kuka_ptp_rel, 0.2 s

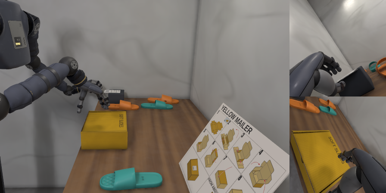R joints 28 38 -47 124 35 -74 23, 442 -91 178, 0 0 -100, 80 60 0, 96, tips 15 -12 123, 21 105 124, 4 106 125, -12 106 122, -28 104 102. L joints -23 42 3 56 24 62 26, 388 577 86, 91 2 -42, -42 -1 -91, 26, tips 15 -26 124, 21 -67 125, 4 -67 125, -13 -67 121, -28 -70 109. Torso joints 819. Base. Camera 607 -1104 529, 6 96 -28, 100 -5 4

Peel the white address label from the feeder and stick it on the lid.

R: PTP_REL {A1 -0.18, A2 0.21, A3 0.06, A4 0.41, A5 -0.10, A6 -0.01, A7 0.15}
L: PTP_REL {A1 4.00, A2 -0.22, A3 -1.75, A4 -2.98, A5 -1.06, A6 -0.10, A7 0.57}
L: GRIP(26.1)
